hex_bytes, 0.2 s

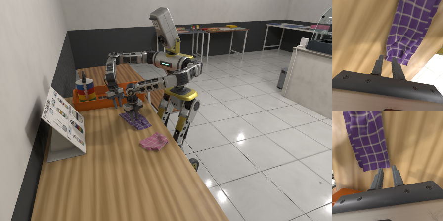R -338 678 1320, 15 99 -6, -77 8 -64, 24. L -202 678 1149, 0 99 13, 76 -8 64, 24. Base. Camera 760, 0 48 88, 100 0 0

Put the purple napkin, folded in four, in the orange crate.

8017FD7F57EB8087FCC7A8068027ED8137F9801C7D800800800
